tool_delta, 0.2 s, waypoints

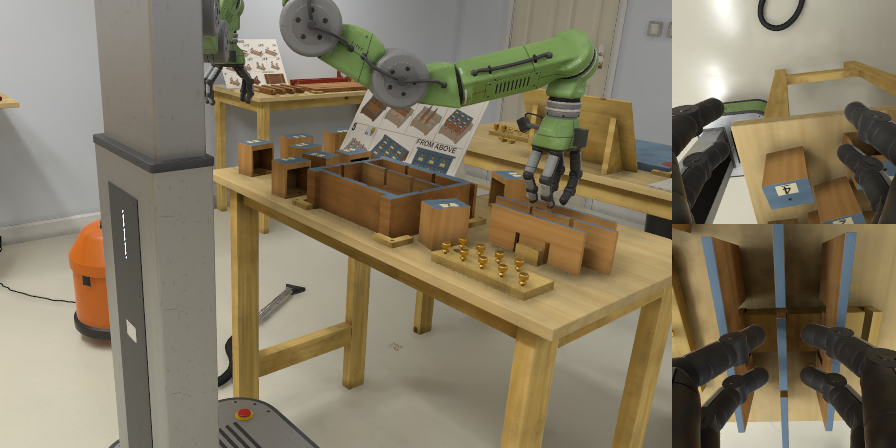R 410 322 1145, -1 100 0, 79 0 62, 25, tips 18 -20 146, 18 20 147, -18 20 146, -18 -21 147. L -293 260 1811, 0 100 0, 87 0 50, 87, tips 18 52 146, 18 -52 147, -18 -52 147, -18 52 147. Base. Camera 435, 1 32 95, 100 -4 0

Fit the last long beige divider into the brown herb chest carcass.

R486498501500499500501t500500500i500501500m500500500r500500500 L500500500500500500499t500500500i500501499m500501499r500499499 B500500500
